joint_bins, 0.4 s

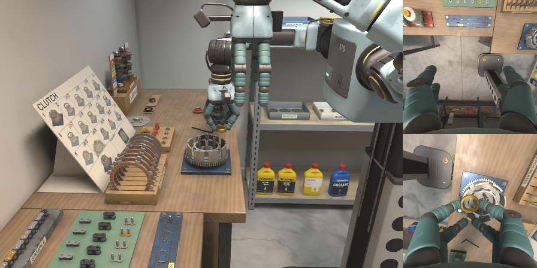R joints 89 22 -89 98 89 -90 64, 441 -22 142, 0 1 -100, 98 20 1, 28, tips 19 -22 131, 19 22 131, -19 10 128, -19 -11 128. L joints 145 68 -113 95 -68 116 -62, 404 380 386, 0 0 -100, 0 -100 0, 112, tips 19 66 131, 19 -66 131, -19 -66 131, -19 66 131. Torso joints 760. Base. Camera 464 958 561, 3 -91 -42, -100 -3 0

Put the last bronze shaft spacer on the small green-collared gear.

129 189 135 154 130 123 42 31 128 126 129 127 132 129 128 132 129 128 124 129 127 130 127 131 127 126 128 255 128 128 128 128 128 128 128 128 128 128 128 128 132 128 128 128
